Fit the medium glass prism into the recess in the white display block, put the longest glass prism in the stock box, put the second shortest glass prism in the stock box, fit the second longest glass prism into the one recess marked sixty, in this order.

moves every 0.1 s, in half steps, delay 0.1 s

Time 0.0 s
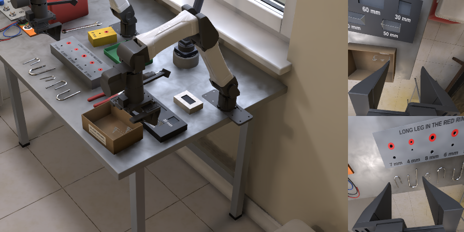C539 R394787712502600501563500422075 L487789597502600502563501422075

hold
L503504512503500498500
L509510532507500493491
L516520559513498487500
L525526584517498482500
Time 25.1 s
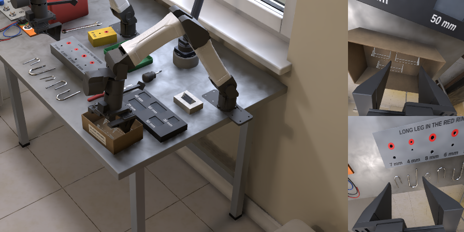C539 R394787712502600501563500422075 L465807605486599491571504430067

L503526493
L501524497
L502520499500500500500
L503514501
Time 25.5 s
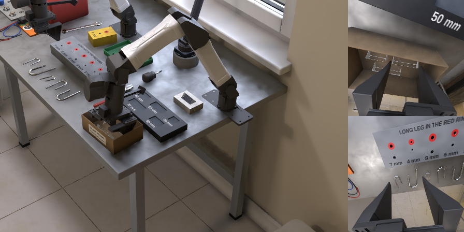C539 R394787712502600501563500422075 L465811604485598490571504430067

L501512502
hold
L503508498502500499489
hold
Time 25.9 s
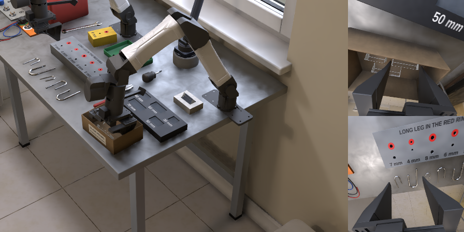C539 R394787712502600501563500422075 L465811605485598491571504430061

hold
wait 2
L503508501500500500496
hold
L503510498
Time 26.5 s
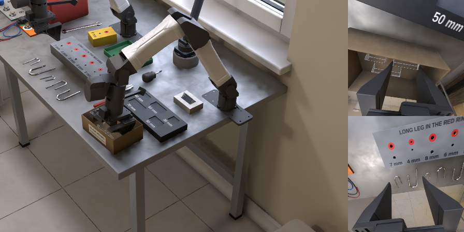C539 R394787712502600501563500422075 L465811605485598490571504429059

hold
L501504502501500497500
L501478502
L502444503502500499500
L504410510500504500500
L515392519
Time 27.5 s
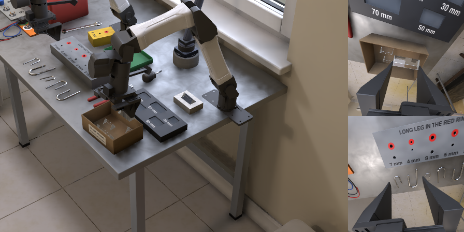C539 R394787712502600501563500422075 L472791613485598491568504427059

L584522584500506500500
L582528583500506500500
L571530573498506501500
L559530559498504501500
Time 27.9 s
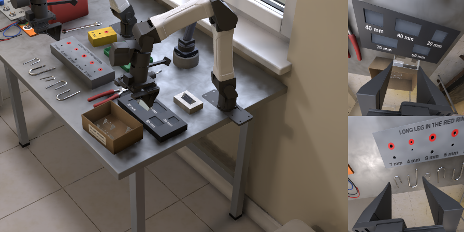C539 R394787712502600501563500422075 L487795629485599492565504424059

L540532541498502501500
L524532527
L510526515
L503516508
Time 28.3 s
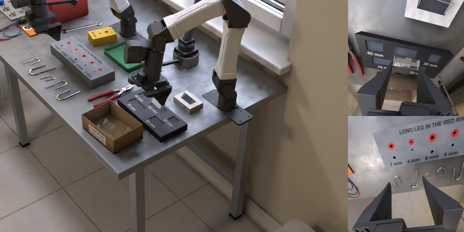C539 R394787712502600501563500422075 L493801636485599492563504423059

L499506503
hold
hold
L501504502
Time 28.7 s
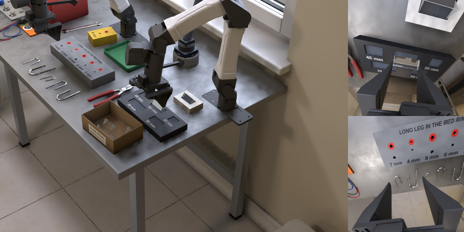C539 R394787712502600501563500422075 L494803637485599492563504423059

L499508503498502501500
L499512503
L499510503
L501508502
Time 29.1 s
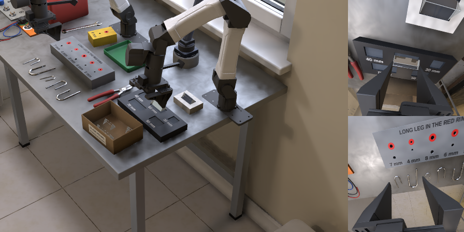C539 R394787712502600501563500422075 L494805638484598492563504422059

L501506502
hold
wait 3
L500504500
L500506500
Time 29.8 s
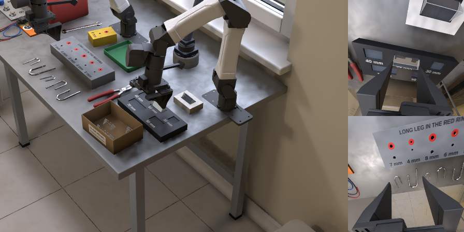C539 R394787712502600501563500422075 L494805638484598492563504422059

L502508499
L502508499
L503510501
hold
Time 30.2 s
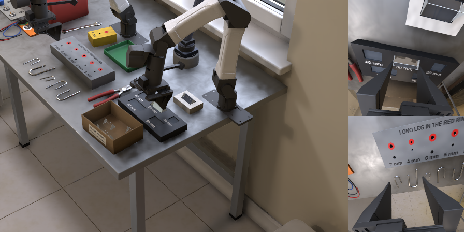C539 R394787712502600501563500422075 L494806638484598492563504422059

hold
hold
L500500500500500500500
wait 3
L500500500500500500510
L500500500500500500509
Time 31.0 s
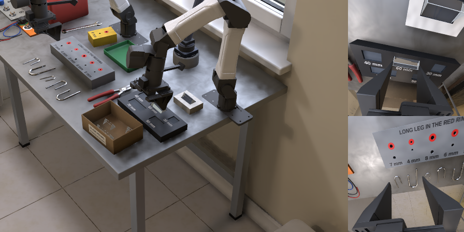C539 R394787712502600501563500422075 L494807638484598492563504422066

hold
hold
L500494500
L501476497
L501454497
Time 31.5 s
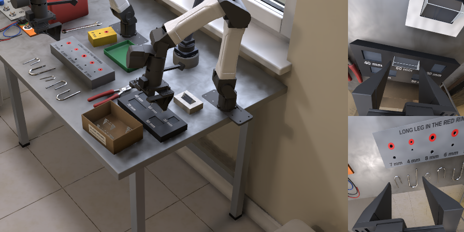C539 R394787712502600501563500422075 L494806638485599493563504422068

L499432498
L498426501498500501507
L498432501
L500446500
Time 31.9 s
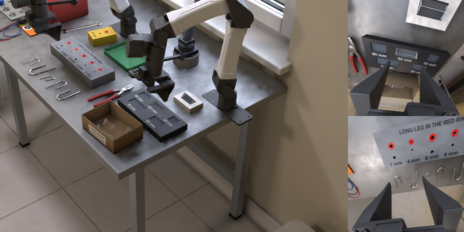C539 R394787712502600501563500422075 L494794638484598492563504422075

L500458500
L500468500
L498482501
L498494501
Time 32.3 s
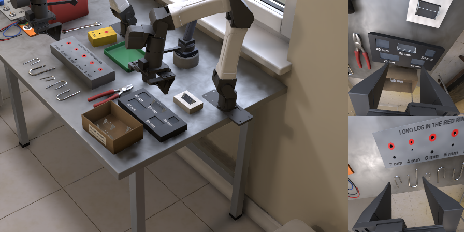C539 R394787712502600501563500422075 L494788638485599492563503422075

hold
hold
hold
hold
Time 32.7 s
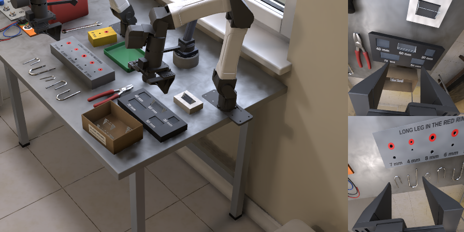C539 R394787712502600501563500422075 L494788638485599492563503422075

hold
hold
hold
hold
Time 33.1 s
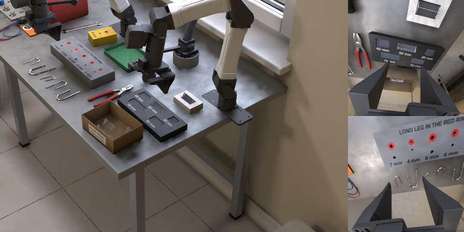C539 R394787712502600501563500422075 L494788638485599492563503422075

done
